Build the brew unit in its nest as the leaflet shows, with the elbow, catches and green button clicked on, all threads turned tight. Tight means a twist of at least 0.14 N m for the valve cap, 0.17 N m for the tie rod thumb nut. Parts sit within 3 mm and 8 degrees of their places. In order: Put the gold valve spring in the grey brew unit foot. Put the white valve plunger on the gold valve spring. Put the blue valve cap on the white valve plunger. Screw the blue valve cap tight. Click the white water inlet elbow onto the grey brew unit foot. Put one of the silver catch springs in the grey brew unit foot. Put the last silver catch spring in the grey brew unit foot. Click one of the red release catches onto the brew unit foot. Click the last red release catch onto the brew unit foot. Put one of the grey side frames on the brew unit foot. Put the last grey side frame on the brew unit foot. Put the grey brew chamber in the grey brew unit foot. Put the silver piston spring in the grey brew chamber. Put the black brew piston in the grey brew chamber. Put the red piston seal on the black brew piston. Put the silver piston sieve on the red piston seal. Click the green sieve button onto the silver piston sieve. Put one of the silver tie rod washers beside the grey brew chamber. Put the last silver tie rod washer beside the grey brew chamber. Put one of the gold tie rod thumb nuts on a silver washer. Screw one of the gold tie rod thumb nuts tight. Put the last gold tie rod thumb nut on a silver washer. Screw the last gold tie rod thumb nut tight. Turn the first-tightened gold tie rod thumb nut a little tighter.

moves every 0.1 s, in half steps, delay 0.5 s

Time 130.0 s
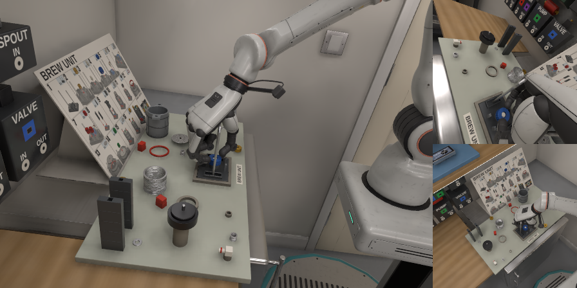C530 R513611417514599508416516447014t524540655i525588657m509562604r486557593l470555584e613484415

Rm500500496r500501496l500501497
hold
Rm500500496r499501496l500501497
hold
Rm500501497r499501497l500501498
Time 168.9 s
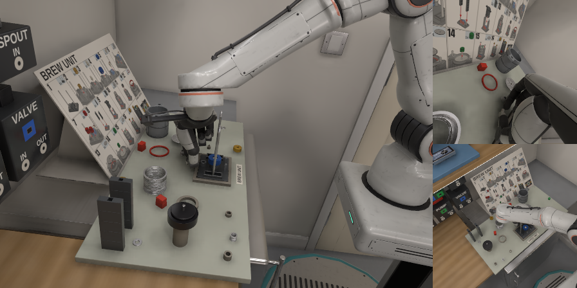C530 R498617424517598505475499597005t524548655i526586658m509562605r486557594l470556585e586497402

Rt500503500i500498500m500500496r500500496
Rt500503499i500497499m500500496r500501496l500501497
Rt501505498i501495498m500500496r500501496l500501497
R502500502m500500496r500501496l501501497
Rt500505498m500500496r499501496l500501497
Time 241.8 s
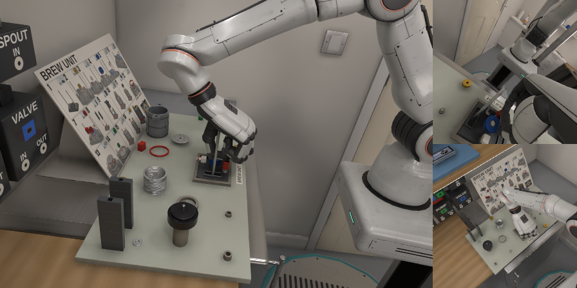C530 R522609412500600501600500494000t524557652i527572653m509562592r486559582l469559574e581501409

R502458500t500492502m499500503r500500503
R502436502r500500503l500500502
R498412502500498500500m500500503r500500503
R486402507498486498500m500500503
R467416514496470496500
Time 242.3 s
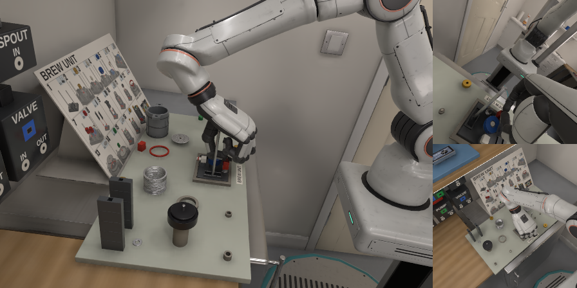C530 R522607412501600500600499495004t524549654i525585656m509562600r486557589l470556582e582500409

R453434518496458494500r500500501
R443456521498450492500m500501501
R435476523498442492500
R431490525498438492500
R425492528498434492500
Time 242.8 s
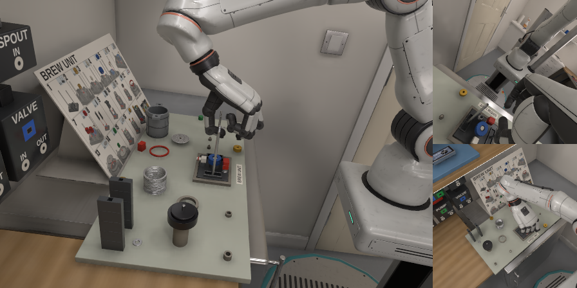C530 R519586413501600498600499503011t524544655i525590657m509561604r486557593l470556585e585498409

R421490528498428490500
R411488530500420490500
R403486531502414490500
R401486531504412492500
R403488529506412492500
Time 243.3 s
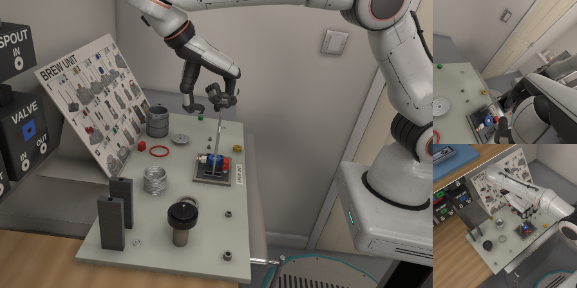C530 R503578419509599496586494551011t524544655i525590657m509562605r486557594l470556585e573508405

R413494526508416494500
R433506521508424498500
R447514515506428500500
R462528508506432502500
R478542503508436504500
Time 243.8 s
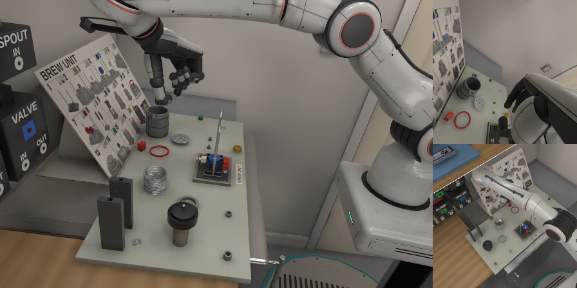C530 R479575428522597507524487596011t524544655i525590657m509562605r486557594l470556585e565519401

R490552500508436504500
R498562498508434502500
R504572498508432502500
R508578496506432502500
R508576496506438504500
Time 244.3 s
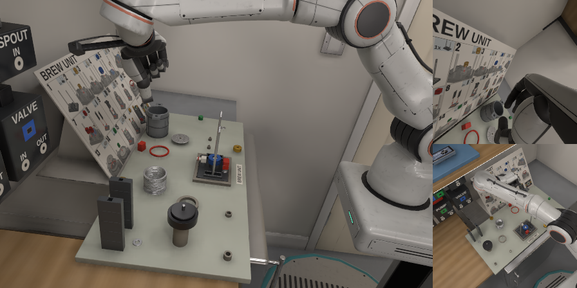C530 R464579434519594528458482589011t524544655i525590657m509562605r486557594l470556585e574507402

R510570498504446504500
R510556496502464502500
R508538498498480502500
R504520498498492502500
hold
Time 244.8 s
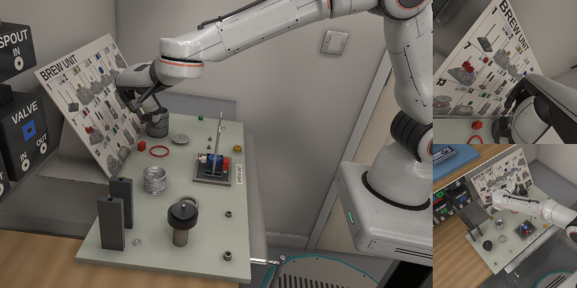C530 R462597435498591542414477546011t524544655i525590657m509562605r486557594l470556585e587497405

hold
hold
hold
R502512502500502500500
R500526502500504500500
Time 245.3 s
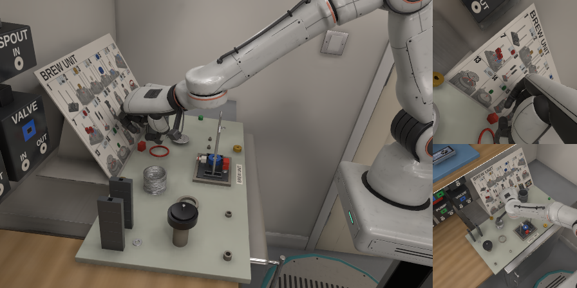C530 R462608435487590542406475524011t524544655i525590657m509562605r486557594l470556585e587496407

R500530502
R502522502
R504512502
hold
hold
hold
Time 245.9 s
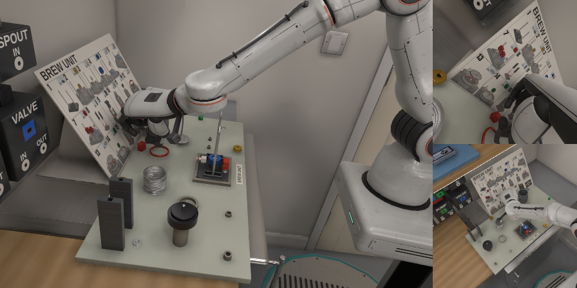C530 R462612435488590542407475526011t524544655i525590657m509562605r486557594l470556585e585498407

R502498500
hold
hold
R502498500500502500500
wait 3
Rt500505500i501495500
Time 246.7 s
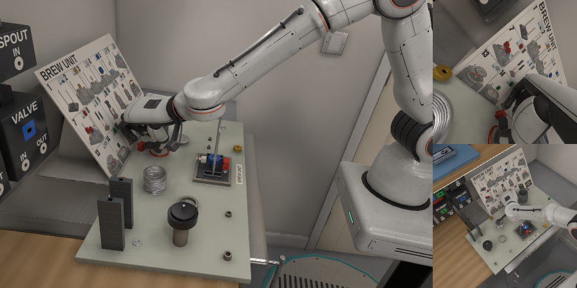C530 R462615435488590542407475526011t524544655i525590657m509562605r486557594l470556585e584499407

hold
Ri501495500
Rt500503500i500495500
Ri500495500
Rt500503500i500494500
Rt500504499i501494499
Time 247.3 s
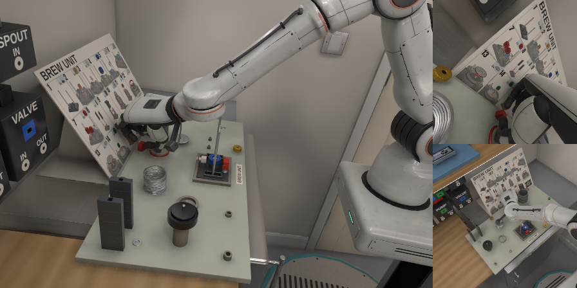C530 R462615435488590543407475527006t524548655i525587657m509562605r486557594l470556585e584499407

Rt500501498i500498498
Rt501503497i501497497m500500497r500500497l501500497
Rt501505496i501495496m500499495r500500496l501501496
R504490498i501495498m500500495r500500496
R506476492t501505498m500500495r500500496l501501496
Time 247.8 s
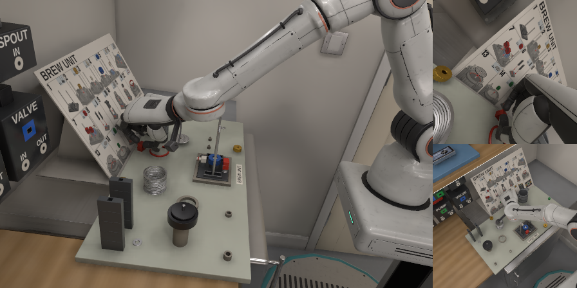C530 R462614434488590543407475527000t524550656i526581658m509562605r486557594l470556585e584499407

R513472471t500503499i500497499m500500496r500500496
R523482441i500498499m500500496r500500496l500501497
R526496427m500500496r500501497l500501497
R525506431t501504499i501497499m500501497r499501497l500501497
R520516449i501496498m500501497r499501497l500501497
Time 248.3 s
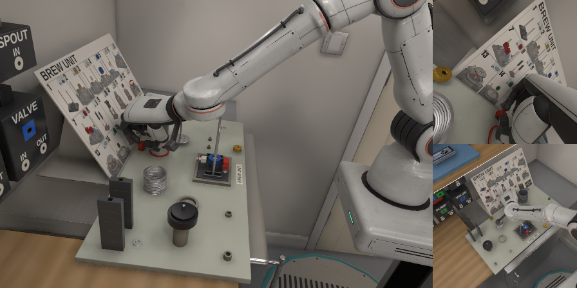C530 R462612434488590543407475526000t524550654i526581657m509562599r486557589l470557580e585498406

R513520469t501505498m500501497r499501497l500501497
R507516488i500495498m500501497r500501497
R504506498t501506497m500501497r500502498l500501498
Rt501504498i501496498r500502498
Rt501503499i501498499m500500501r500502500l501500500
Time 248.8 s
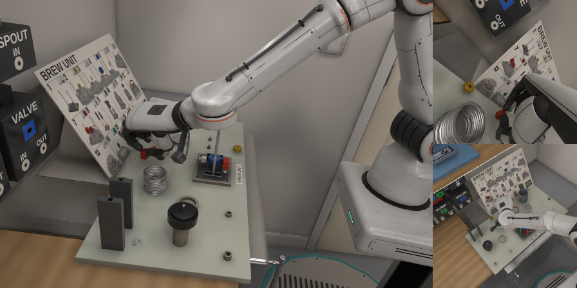C530 R468612417488590543407475526001t524550655i526581657m509563594r486558584l470558575e588496400

Rm500499503r500500502l501499502
Ri500498499m500499504l501498503
Rt501502499m500499502l501499502
Rt500501500i500499500m500500499r500500499l500501499
Rt500499500i500501500m500501498r500501498l500501498
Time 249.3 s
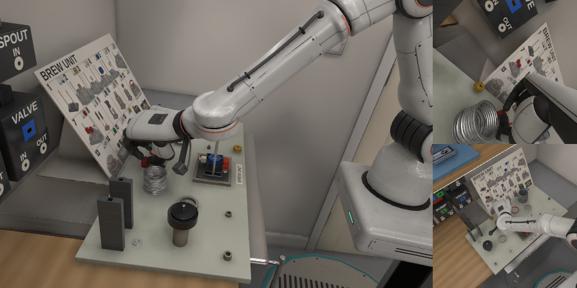C530 R468614415488590543407475527001t524550655i526581657m509564590r486560580l469560573e587497399

Rt500498500m500501498
Rt500497500i500503500
Rt500496500i500505500m500500501r500499501l500500501
Rt500492500i499509500m500498507r500498506l501498505
Ri499508500m500500508l500498504
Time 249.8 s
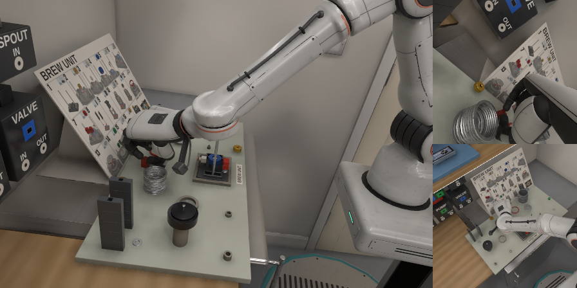C530 R468614415488590542407475527001t525550655i526581657m509563592r486560582l469559574e587497399

Rt500496500m500500509l501496505
Rm500500507r500500503l501497504
Rm499499505r500500503l501498504
Rm499499503
Rr499500503l501500502
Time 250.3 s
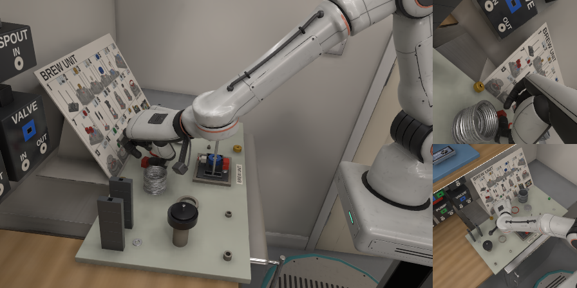C530 R468614415488590542407475527013t524542655i525590657m509562597r486558586l469557577e587497399

Rm500500501r499500503l500501502
hold
R502496502r500499502l500501501
R502492502l501501501
R500478502496510500500r500499502
R500462502492524500500r500500501
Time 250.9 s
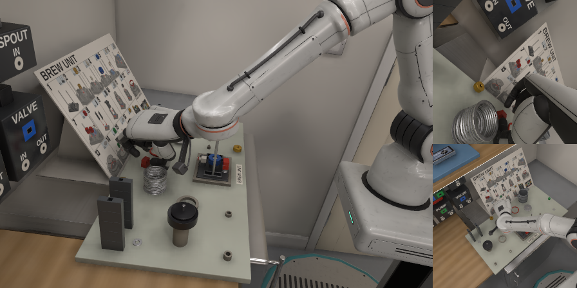C530 R468614415488590542407475527015t524541655i525592657m508562605r486558591l470554583e587497399

R496448504486548501500
R496440506480570501500
R498438504474580505500
R500440504474586507500
R506454502477586511500
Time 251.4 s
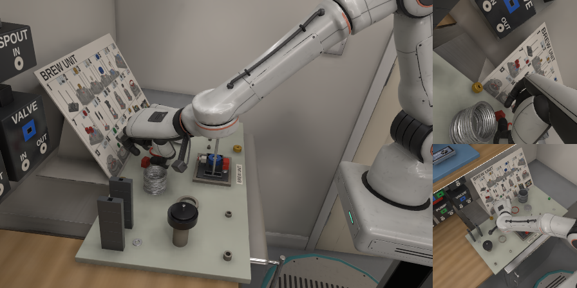C530 R468611415490591541408476532015t524541655i525592657m509562605r486557594l470556585e588496399

R510476500479586515500
R510510502483582517500
R508540502485578519500
R506552504491568516500
R506548504495556514500
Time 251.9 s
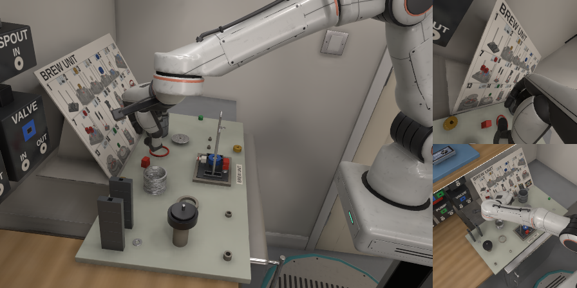C530 R469596415506598520453485587015t524541655i525592657m509562605r486557594l470556585e579504397

R504540504496538510500
R504530502498520506500
R502514502
R502502502
R502498502500500500500
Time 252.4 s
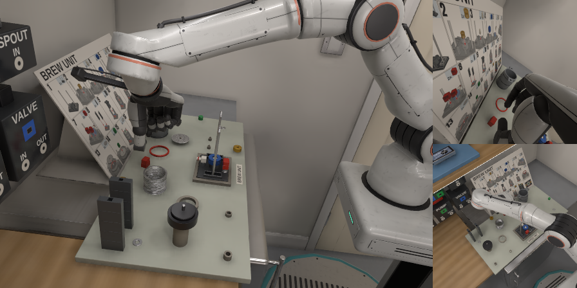C530 R470603414496600504523496597015t524541655i525592657m509562605r486557594l470556585e568516396

hold
hold
R502510502498494500500
R502524504498488500500
R502528504500490500500
R502522502
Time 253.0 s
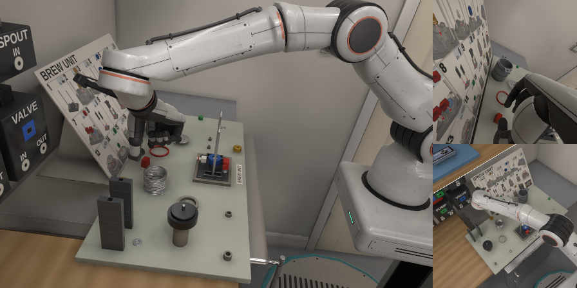C530 R470609414493600504537499593015t524541655i525592657m509562605r486557594l470556585e566518396

hold
hold
hold
R502500502
Rt500503500i500497500
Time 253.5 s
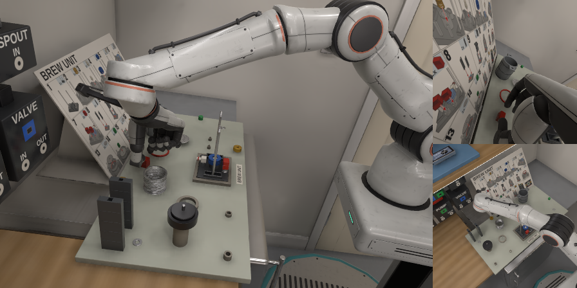C530 R470614415493600504531499595015t524541655i525592657m509562605r486557594l470556585e566518396

R502498502t500505500i500494500
hold
Rt500503500i500494500
Rt500502500i501494500
Rt500502500i501494500
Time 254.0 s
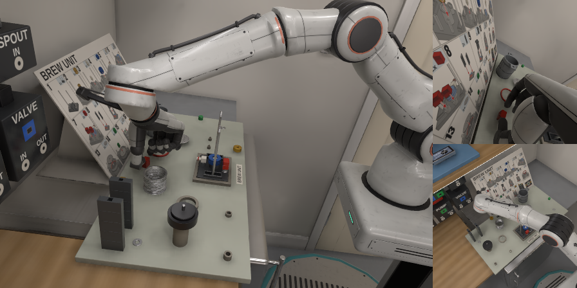C530 R470615415493600504531499595014t524541655i525592657m509562605r486557594l470556585e566518396

Rt500503500i501494499
Rt500504499i501494499
Rt500501498i500497498r500500499
Rt500503498i500495497m500500497r500500497l500500497
R502496500t501506497i501494496m500500495r500500496l501500496
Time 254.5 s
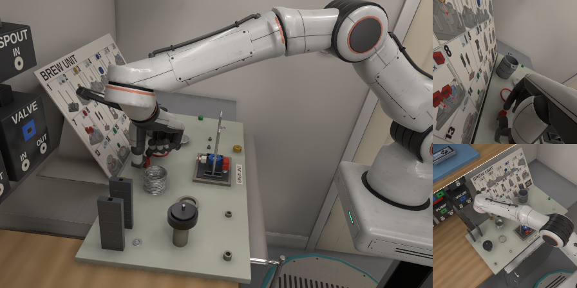C530 R470615415493600504531499595004t525547655i526583658m509562605r486557594l470556585e566518396

R506480502r500500496
R516460503500498502500t501508497i501493497m500500495r500500496l501501496
R540438506500494500500m500500496r500500496
R565422509500490500500m500500496r500501496l501501497
R581416512500490500500m500500496r500501496l500501497
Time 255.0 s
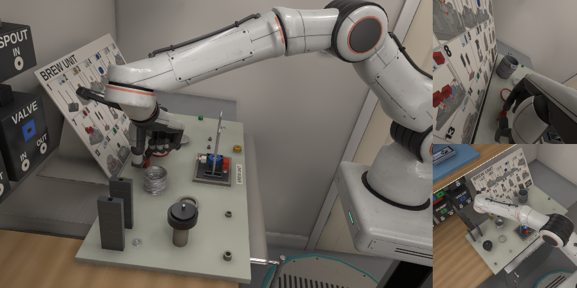C530 R470615415493600504531499595004t524546655i526581657m509562602r486557591l470556582e566518396

R589416514500490498500m500500496r500501496l500501497
R591416514500488498500m500500496r500501496l500501497
R591418514500488498500m500501496r500501496l500501497
R593416513502488498500
R593418513502488496500m500502498r499502498l500501498
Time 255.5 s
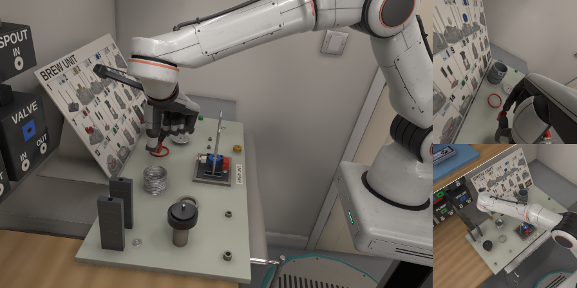C530 R482598416491600503525499597004t524546655i526581657m509562596r486558585l470557577e581502399

R599424513500488496500
R597446513500488498500
R571512511502492498500
R540580508502496496500
R516614503500498496500
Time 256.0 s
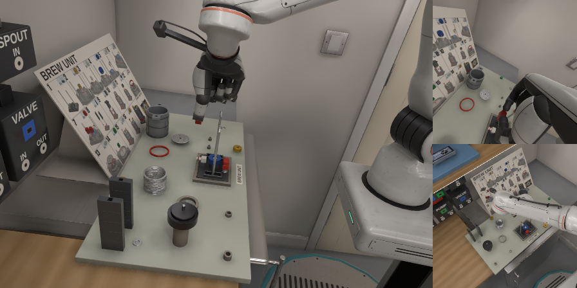C530 R507575419491600502513499599005t524546655i526581657m509563590r486559580l469559573e612485404

R506610502
R502598500
R502580500
R502554500
R502536502
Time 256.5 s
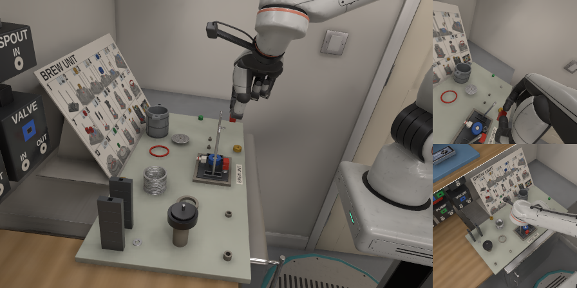C530 R522584421491600502505499600005t524546655i526581657m509564590r486560580l469559572e625482407

R502518502
R502504502
hold
hold
hold
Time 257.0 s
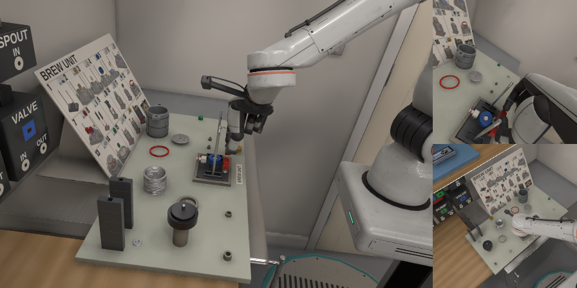C530 R522603421492600502505499600005t524546655i526581657m509564590r486560580l469559572e616484405

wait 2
R498502500500502500500
R496504498500504500500
R498504500500504500500
R500502502
R502502502
R502502502
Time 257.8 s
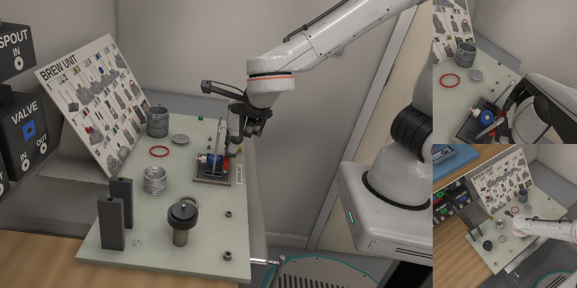C530 R522604421492600502505499600005t524546655i526581657m509564590r486560580l469559572e615484405

R502502502
hold
R504502504
hold
R502502502
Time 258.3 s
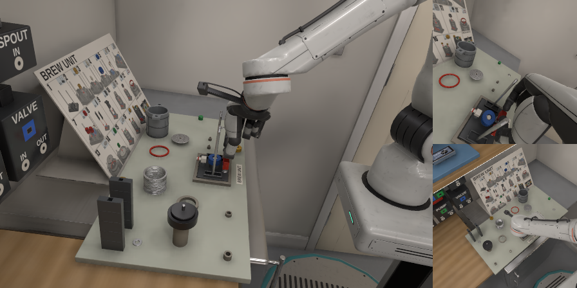C530 R522605421492600502508499600005t524546655i526581657m509564590r486560580l469559572e614484404

R500502500
hold
hold
hold
R502502500
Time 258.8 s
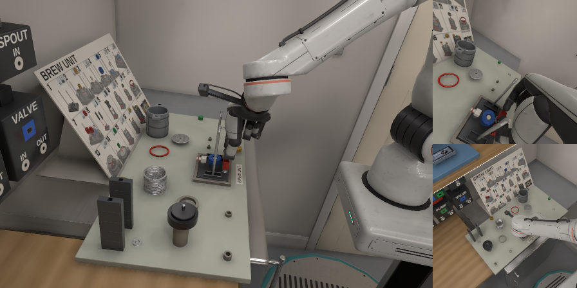C530 R522606421492600502508499600005t524546655i526581657m509564590r486560580l469559572e614484404

R502504500
R502504502
hold
hold
hold
Rt501504498i501497498
